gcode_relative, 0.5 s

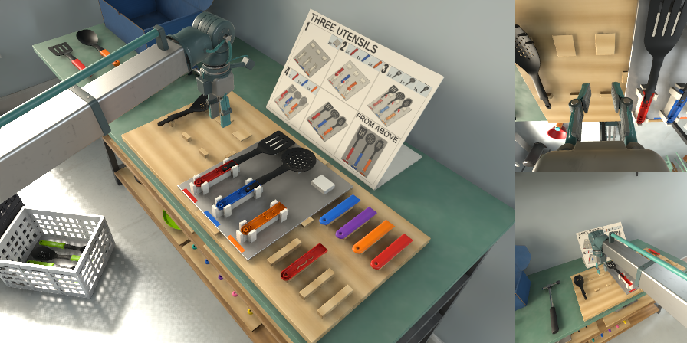R 901 124 106, 0 0 -100, 1 -100 0, 35. Base. Camera 433 -600 776, 44 54 -71, 77 -63 0

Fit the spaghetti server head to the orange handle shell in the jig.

G91 G1 X-6.8 Y106.6 Z-6.9
